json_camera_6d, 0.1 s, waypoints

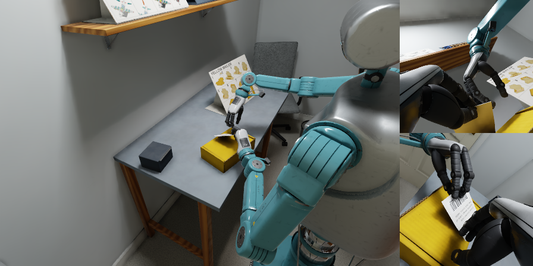R 176 -47 1064, 5 80 60, -73 44 -52, 25, tips 15 27 124, 21 67 126, 4 68 126. L 165 8 982, -21 -14 97, 16 97 18, 0, tips 15 -41 123, 21 -51 126, 5 -53 125. Base. Camera 734, -5 -80 -60
{"right": {"position": [0.176, -0.047, 1.064], "rotation": [0.680, 0.407, -0.610, -0.731, 0.437, -0.524], "gripper": 0.025, "thumb": [0.015, 0.027, 0.124], "index": [0.021, 0.067, 0.126], "middle": [0.004, 0.068, 0.126]}, "left": {"position": [0.165, 0.008, 0.982], "rotation": [0.965, -0.192, 0.181, 0.160, 0.971, 0.177], "gripper": 0.000, "thumb": [0.015, -0.041, 0.123], "index": [0.021, -0.051, 0.126], "middle": [0.005, -0.053, 0.125]}, "base": [0.000, 0.000, 0.000]}

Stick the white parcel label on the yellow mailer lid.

{"right": {"position": [0.134, -0.020, 1.046], "rotation": [0.673, 0.414, -0.613, -0.738, 0.434, -0.517], "gripper": 0.026, "thumb": [0.015, 0.027, 0.124], "index": [0.021, 0.067, 0.126], "middle": [0.004, 0.068, 0.126]}, "left": {"position": [0.171, 0.043, 0.990], "rotation": [0.962, -0.198, 0.188, 0.165, 0.970, 0.176], "gripper": 0.000, "thumb": [0.017, -0.051, 0.120], "index": [0.020, -0.042, 0.122], "middle": [0.005, -0.050, 0.123]}, "base": [0.000, 0.000, 0.000]}
